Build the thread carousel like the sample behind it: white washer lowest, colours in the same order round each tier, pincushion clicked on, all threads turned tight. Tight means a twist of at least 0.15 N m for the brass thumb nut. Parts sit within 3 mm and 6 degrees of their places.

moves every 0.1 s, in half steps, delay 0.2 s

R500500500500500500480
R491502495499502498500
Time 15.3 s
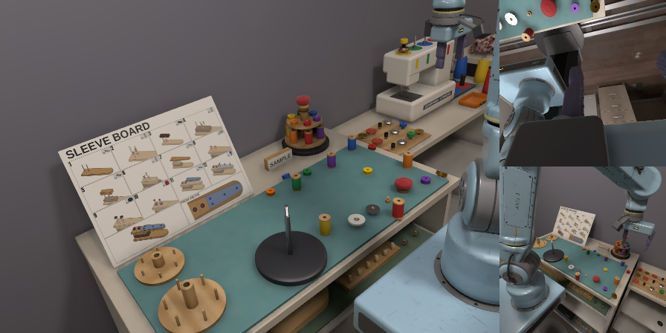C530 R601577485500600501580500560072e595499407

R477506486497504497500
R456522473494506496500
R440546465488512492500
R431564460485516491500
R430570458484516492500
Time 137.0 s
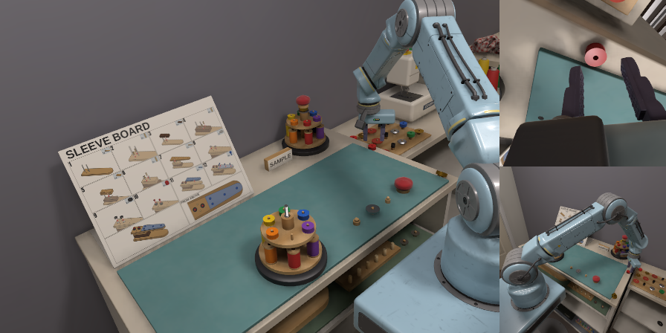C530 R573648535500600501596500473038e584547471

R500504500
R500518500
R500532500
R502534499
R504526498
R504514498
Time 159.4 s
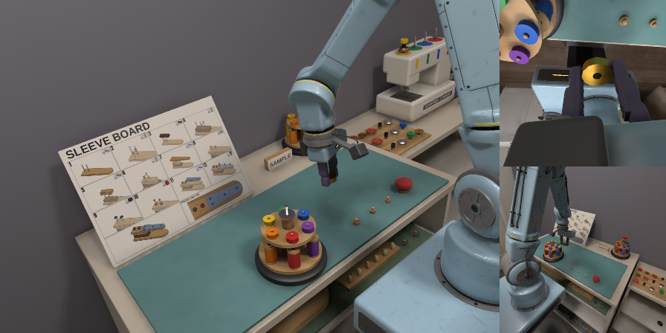C530 R521615429507600494553501585029e568503414

R439484463503464507500
R441488462502464510500
R441490462502466510500
R450496469500476506500
R462502477502484504500
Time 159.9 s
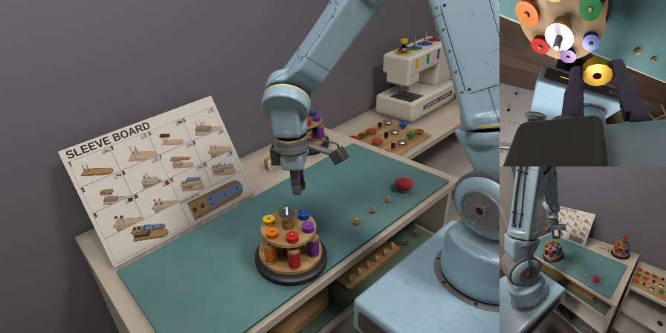C530 R504611418501600498521502598029e562504412

R482506488501492502500
R494502496
hold
hold
R504508490
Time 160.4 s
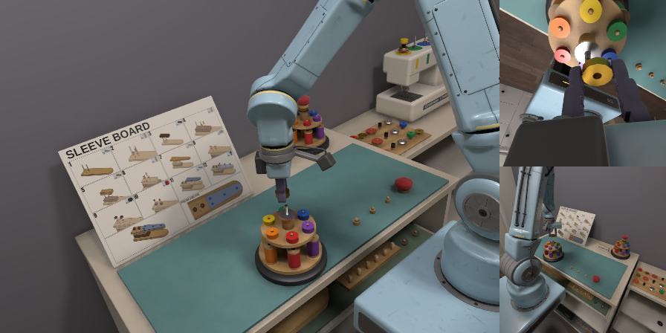C530 R499612415499600499514502599029e559505413

R509516481502500499500
R506520484
R502518495
R500518500
R502518499
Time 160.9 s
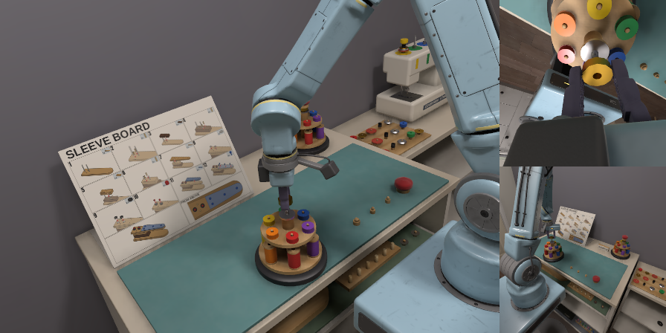C530 R500616412500600499514501599029e557505413

R500518500
R500518500
R500512500
hold
hold
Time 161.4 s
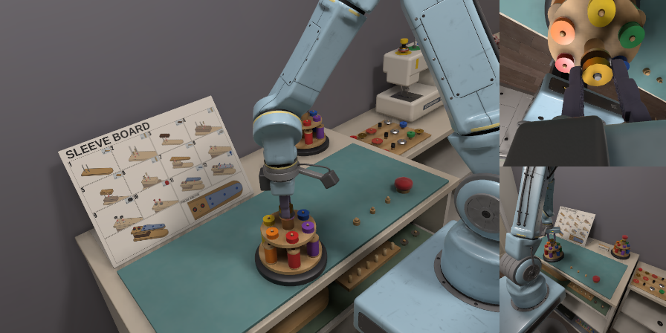C530 R500620412500600499514501599029e554507415

R494500502502542499500
R489500505503582501500
R490500506503598501500
R490500508502600499500e486500482
R491500510502602499500e487500484
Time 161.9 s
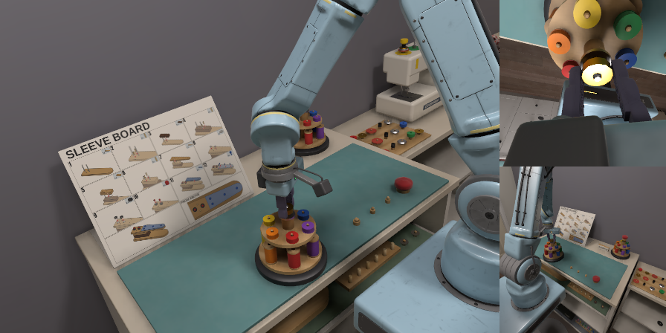C530 R499620413499600500558500581029e552507411

R494500511502600499500e488500481
R496500512502600499500
R499500513502598499500
R501500513502598499500
R504500514502600499500
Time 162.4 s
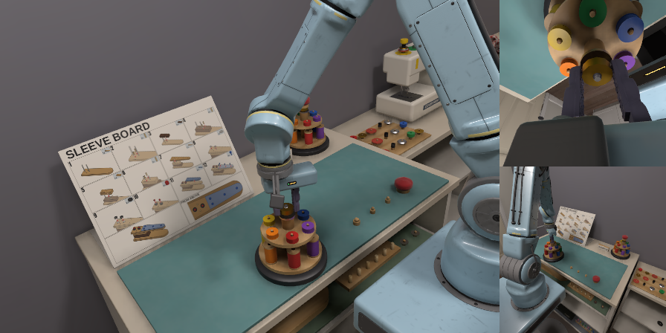C530 R497620416499600501600500501029e549506406

R507500512501600497500
R508500510500600500500
R510500509500600500500
R511500506500598500500
R512500504502598499500
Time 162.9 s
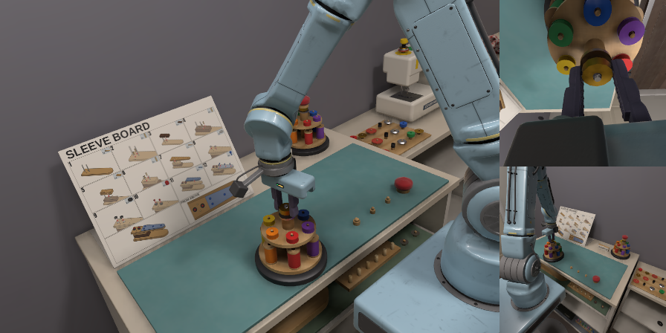C530 R499620419500600500559500420029e547506400

R512500504501592497500
R509500501500558500500e500500496
R504500500500522500500
hold
hold
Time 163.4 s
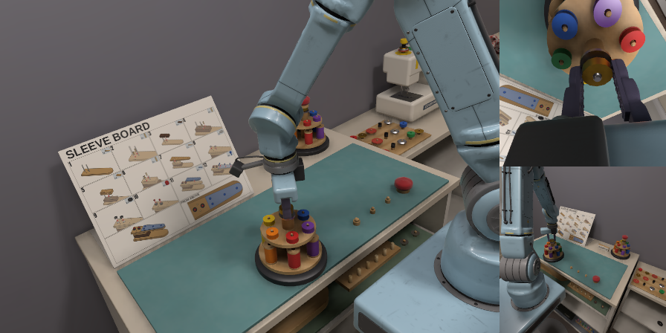C530 R501620420501600500500500400029e546506397

R500500500500498500510
R500500500500498500506
hold
hold
hold
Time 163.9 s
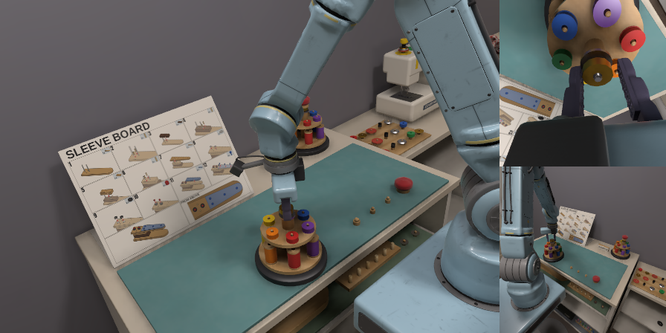C530 R501620420501600500500500400035e546506397

R501500502501498502500
R500500504501492502500
R493500503499458503500
R487500499498422501500
R488500496500406500500
R488500492500402500500
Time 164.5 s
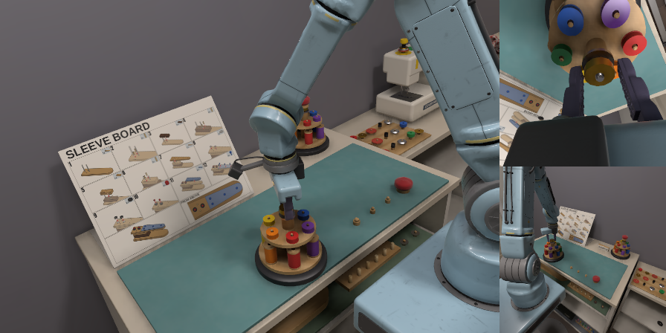C530 R499620420499600500530500405035e547506400

R489500489500402500500
R491500489498402501500
R493500488498402501500
R495500489500400500500
R498500486500402500500
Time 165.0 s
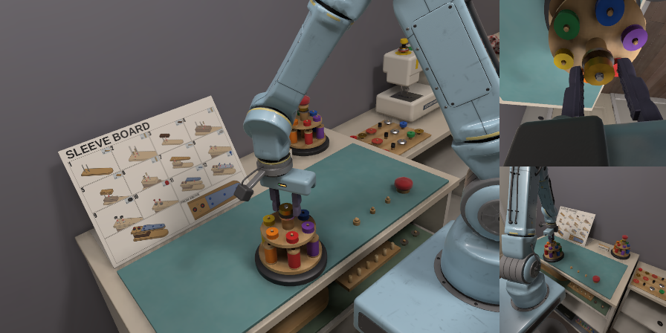C530 R497620417499600499594500466035e548506405

R500500485500404500500e509504522
R503500486500402500500
R506500489499404498500
R510500487499402498500
R511500489498402501500
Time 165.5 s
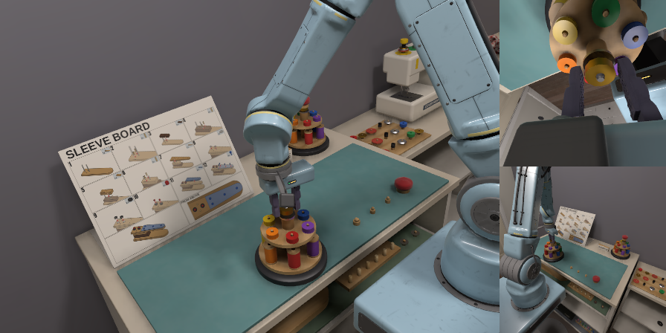C530 R497620414500600500584500555035e550507410

R512500493498402501500
R513500495500404500500
R514500496500404500500
R514500498498402501500
R514500503498404501500e517506534
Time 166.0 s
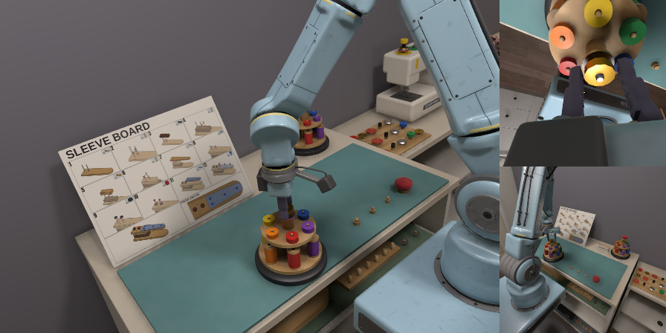C530 R501620412501600500507500600035e553507415

R513500505500404500500
R512502508500404500500
R510502509498402501500
R509500511498402501500
R507500512500408500500
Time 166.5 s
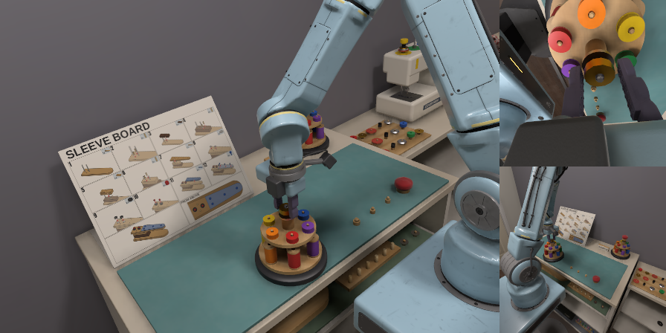C530 R504621413500600500425500566035e558509423

R501500508500442500500
R497500503500480500465
hold
hold
hold
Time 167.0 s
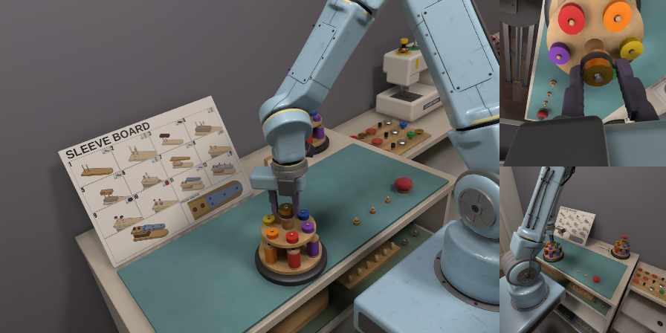C530 R504621415500600501404500528029e560511428

R500500500500506500500
R498500496500540500500
R495500493500576500500
R494500492500590500500
R492500492502594499500e487494473
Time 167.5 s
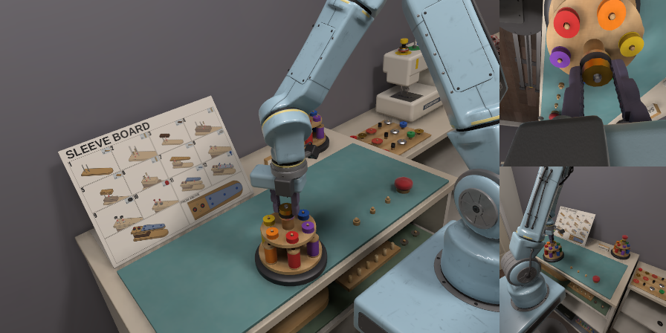C530 R504621414500600500416500554029e558510425

R491500493502594499500e485496476
R490500496500592500500e487494473
R488500498500594500500e484494472
R489500500502594499500e485496474
R490500502502594499500
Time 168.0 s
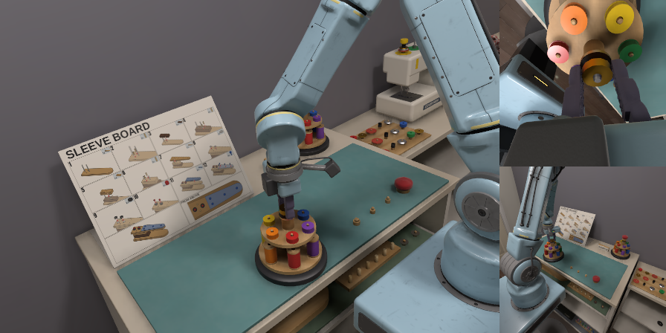C530 R501621412501600500487500599028e555508418

R489500505502594499500
R490500506502592499500
R492500508502592499500
R493500509502594499500
R493500509502594499500
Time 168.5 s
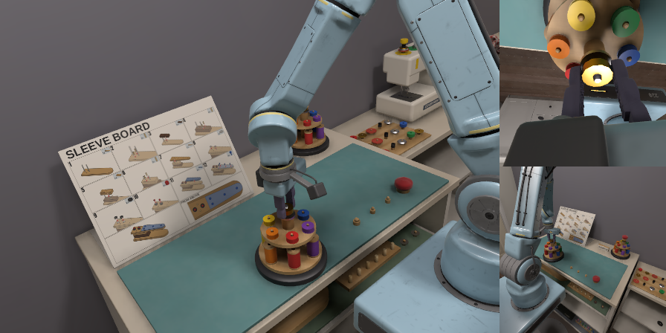C530 R498621413500600499568501573028e551507412

R496500510502594499500
R498500512502592499500
R500500511502592499500
R503500512502594499500
R505500511501594497500
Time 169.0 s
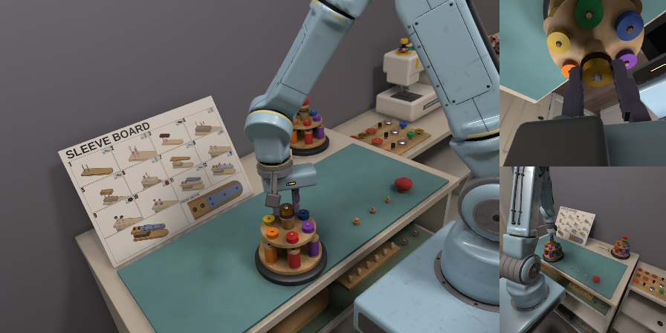C530 R497621416499600499600501494028e549507406

R506500510499592498500e497498488
R508500510500594500500e497498488
R508500508502594499500e497498484
R509500507502592499500e497498482
R510500504500594500500e498498479
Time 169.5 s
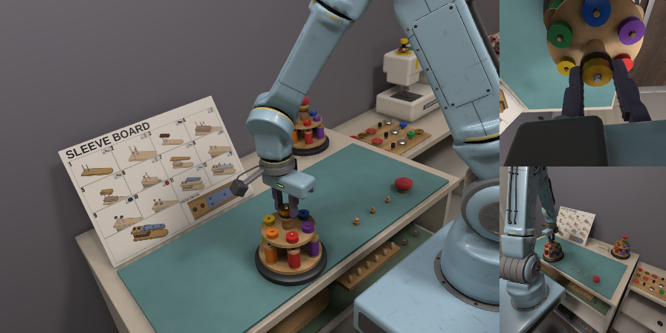C530 R499621419499600500559500419028e547506402

R512500502500594500500
R511500500500586500500
R506500500500552500500
R502500499500520500500
hold
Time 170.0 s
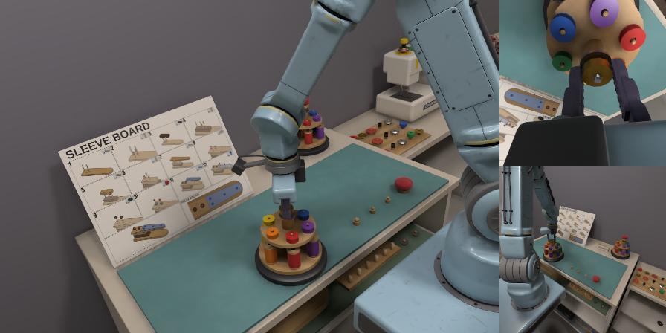C530 R501621420499600500488500401028e547506396

hold
R500500500500498500510
R500500500500498500506
hold
hold
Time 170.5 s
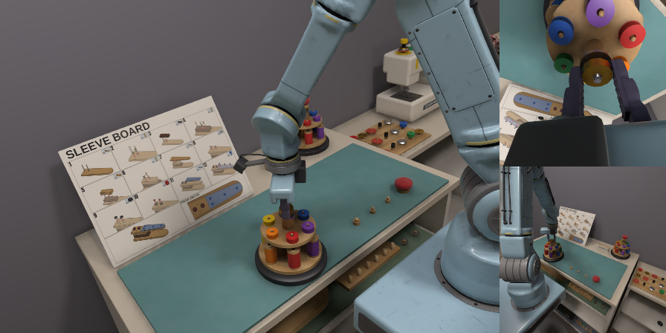C530 R501621420499600500486500401034e547506396

hold
R501500502
R500500504500494500500
R495500504500462500500
R489500500500428500500
R486500497500412500500
R486500497500408500500
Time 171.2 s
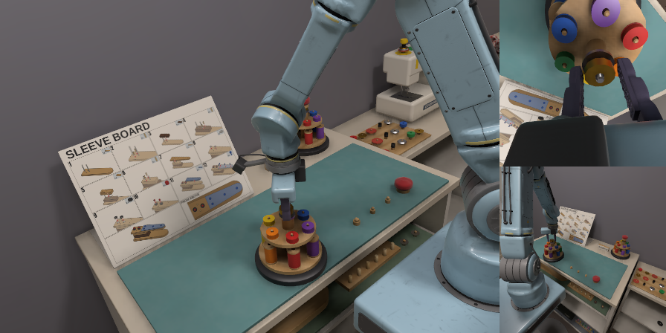C530 R500621420499600500514500401035e547506398

R489500494500408500500
R490500491498406501500
R491500489498406501500
R494500490500408500500
R495500487500410500500e505502522
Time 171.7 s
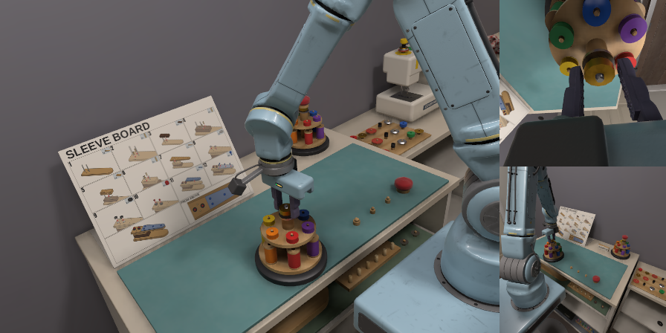C530 R497621418499600499580500440035e547507403

R496500486500408500500e506502524
R501500487500408500500
R503500486499408498500
R504500488499410498500
R506500489498410501500
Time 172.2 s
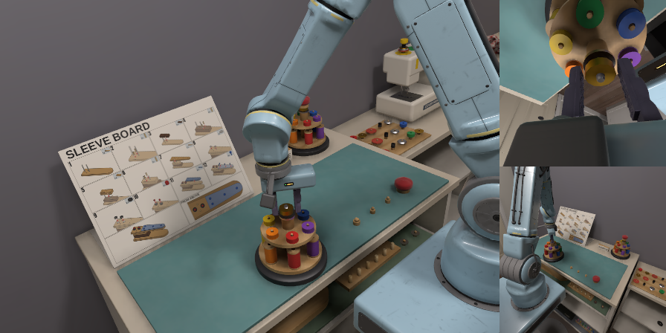C530 R497621415500600499597500523035e549507409

R511500489498408501500
R512500493500408500500
R512500493500408500500
R513500495500408500500
R513500499498408501500e516504528
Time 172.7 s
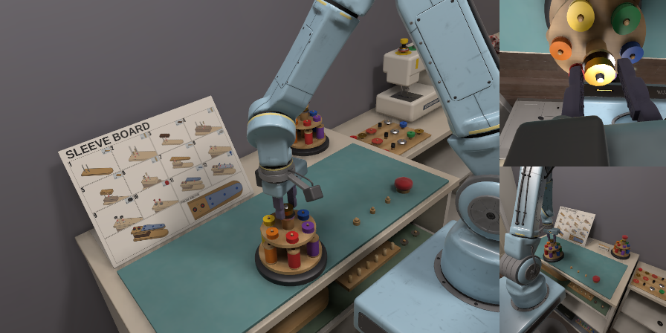C530 R499621412501600500538500592035e552507413

R513500501498408501500e518506532
R514500503500408500500
R512500504500408500500
R511500506500408500500
R510500509498410501500
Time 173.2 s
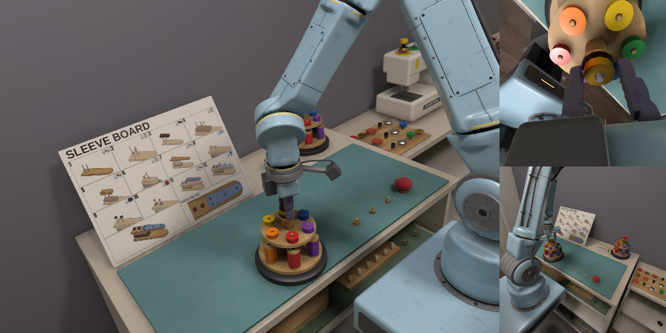C530 R502621412501600500462500592035e556508420

R508500510498408501500
R507502512500414500500
R501500508500446500500
R497500503500482500465
hold
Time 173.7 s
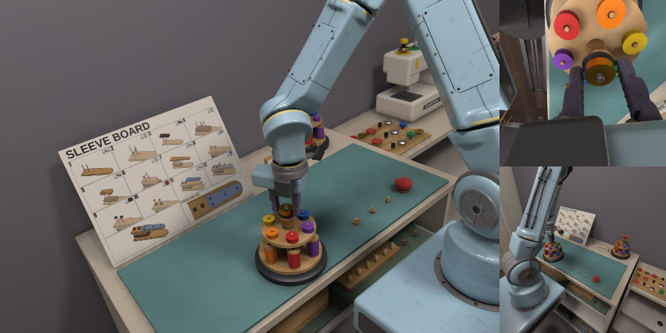C530 R505621415500600501407500536035e560511427

hold
hold
hold
hold
R502500499499508498500
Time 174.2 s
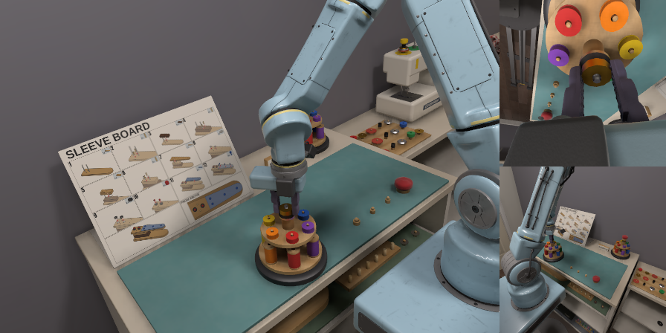C530 R504621415500600501405500532027e559511427

R500500496499540498500
R497500493500574500500e490494480
R494500492500592500500
R492500492500596500500
R491500493502596499500
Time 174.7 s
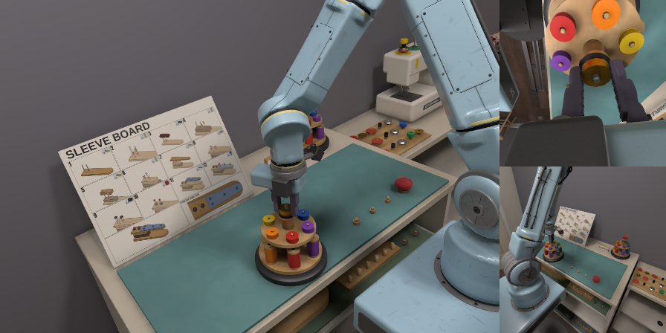C530 R503621414500600500423500564027e557509424

R491500495501594497500
R490500498500594500500
R488500498502594499500
R489500500502594499500
R490500502500594500500
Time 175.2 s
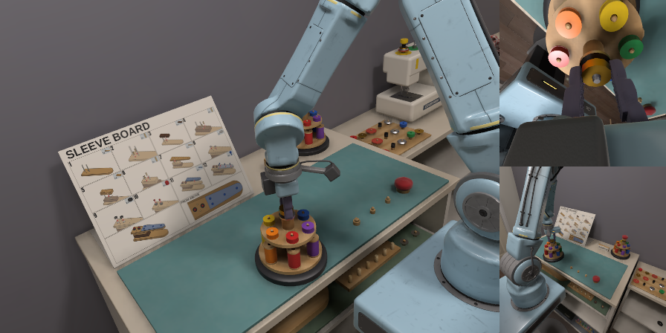C530 R501621413500600500501500600027e553508416

R491500504500592500500
R492500506502592499500e489500485
R492500508502594499500
R493500509502594499500
R496500510502594499500
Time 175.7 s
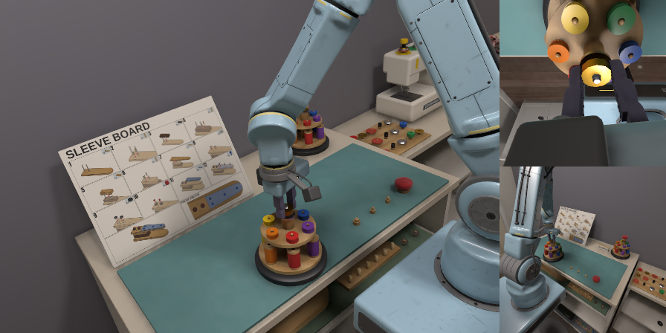C530 R498621414500600499578501563027e550507411

R496500510502594499500
R498500512501592497500
R500500511501592497500
R502500510502594499500
R505500511502594499500
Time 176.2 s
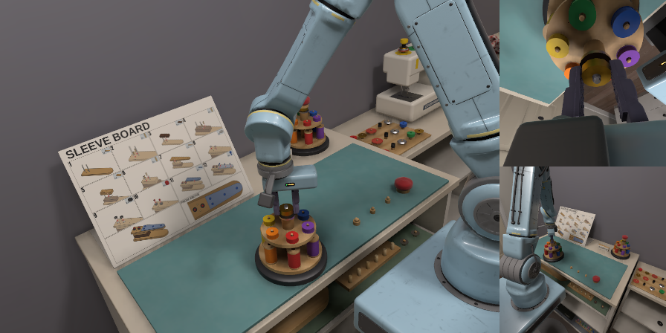C530 R497621417499600499598500481027e548507405

R506500508502592499500
R508500508502594499500
R509500507502594499500
R509500505502592499500e500498485
R510500502502592499500e500498485
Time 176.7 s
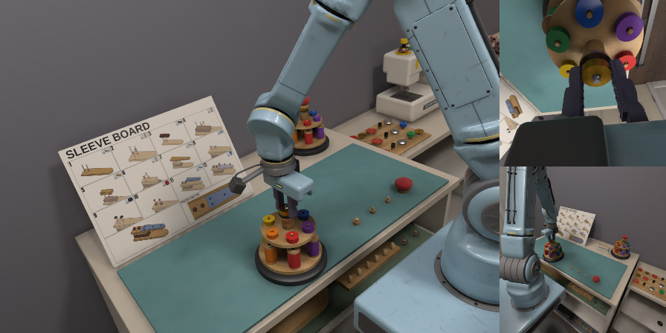C530 R499621419499600500547500412027e547506399

R510500502500588500500e498498479
R507500501500556500500e496498484
hold
hold
hold
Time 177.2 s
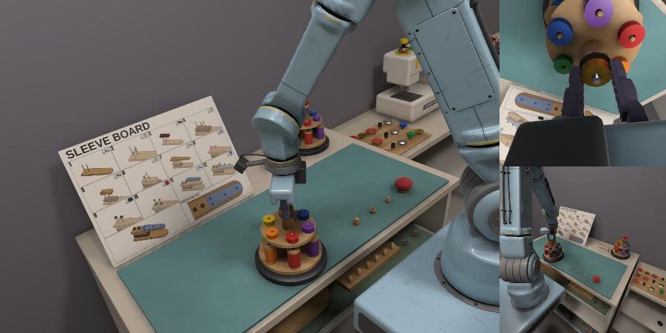C530 R501621419499600500481500402027e546505396

R501500502502500499510
R501500502502500499508
R500500500
hold
R500500500
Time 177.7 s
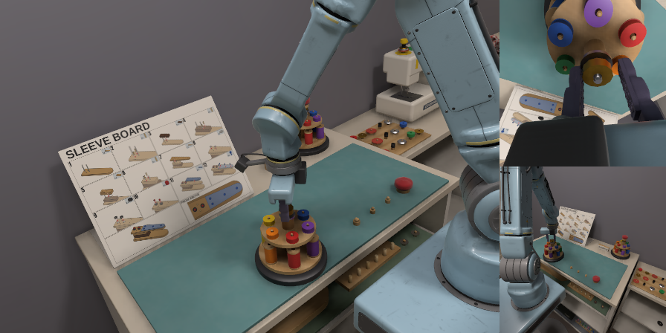C530 R501621420499600501481501402035e546505396

R500500504
R498500505499480498500
R493500503499442498500
R488500498498416501500
R486500497498408501500
R488500496500406500500
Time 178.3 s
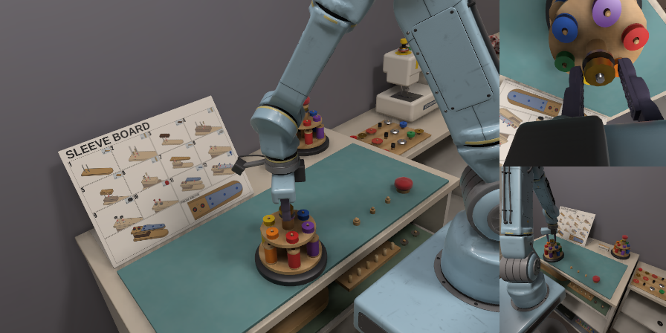C530 R500621420499600500518500402035e546506399

R488500492500406500500
R490500491498408501500
R492500490498408501500
R493500488500408500500e507504523
R496500486500406500500
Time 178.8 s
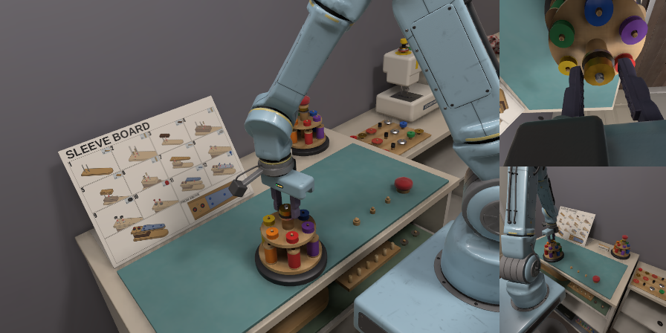C530 R497621418499600500582500443035e547507404

R499500487500408500500
R501500487500406500500
R503500486500406500500
R505500487497408499500
R508500488497408499500
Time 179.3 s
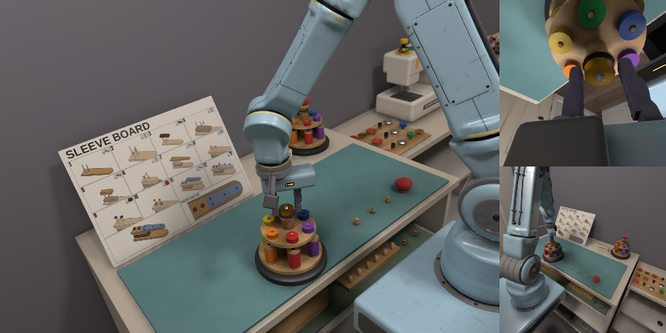C530 R497621415500600500596501528035e549507409

R509500490500408500500
R511500491500408500500
R513500495500408500500
R512500497498408501500e514504529
R514500498498406501500e516504532
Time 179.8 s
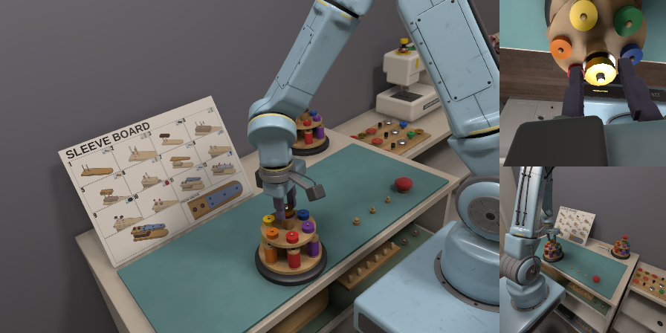C530 R499621412501600499541500591035e552507413

R513500501500408500500e516504528
R514500503500406500500e515506526
R513500505498408501500
R512500508498408501500
R508502510500406500500
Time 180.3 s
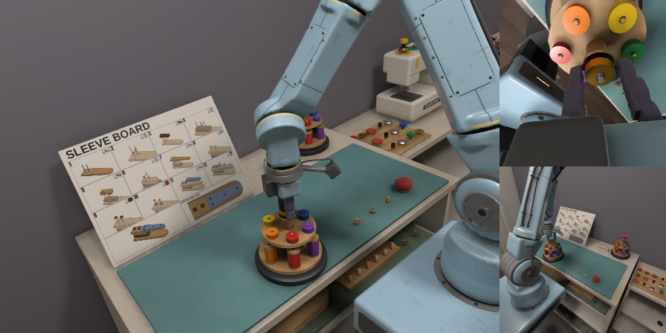C530 R503621412501600500448501586035e557509421

R506502510500408500500
R504500509500428500500
R500500506500464500500
R497500503500492500465
hold
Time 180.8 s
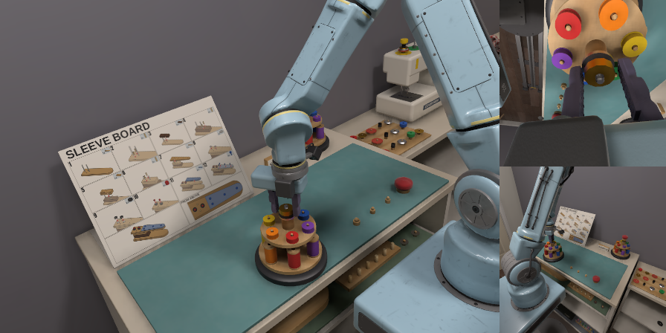C530 R505621415501600501406500535035e559511428

hold
hold
hold
hold
R498500496500522500500
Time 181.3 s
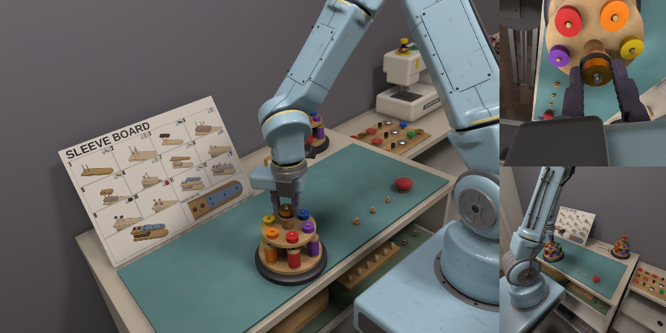C530 R504621415501600501406500534028e559511428

R497500493500558500500
R494500492500584500500
R492500490500592500500
R491500493500592500500
R489500494502594499500e488494477
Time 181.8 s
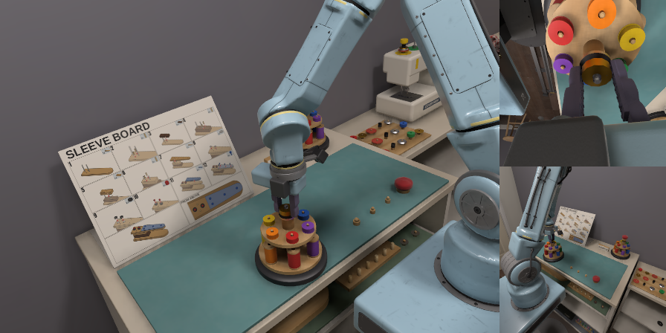C530 R503621413501600500437500578028e557509422

R490500496502594499500e486496478
R488500498500592500500
R489500500500594500500
R488500503502594499500
R489500505502592499500
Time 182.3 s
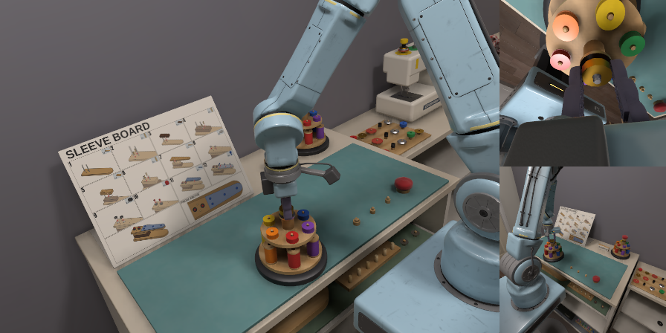C530 R501621412501600499511501599028e553508416

R490500506502594499500
R492500508500594500500
R493500509500594500500
R495500509502592499500
R496500510502592499500
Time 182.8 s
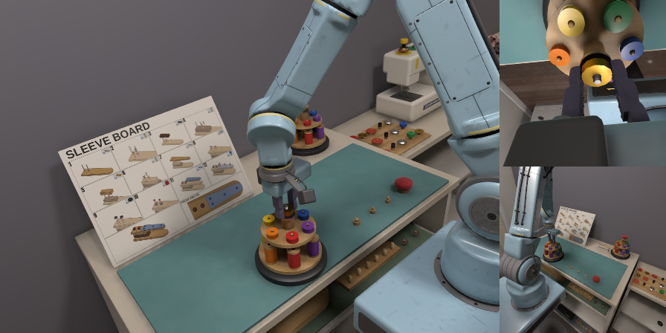C530 R498621414500600499584501554028e550507410

R498500512502592499500
R500500511500592500500e496498486
R503500512502592499500e497498488
R503500512502594499500
R506500510502592499500
